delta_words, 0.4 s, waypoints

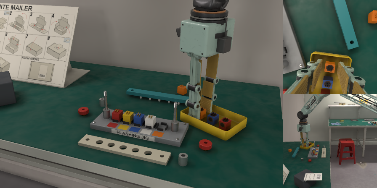R 162 379 730, 0 100 0, 73 0 69, 43. Camera 416, 0 42 91, 100 1 0

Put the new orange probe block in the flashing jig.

R left 1 up 18 away 3 ccw 3 close 1
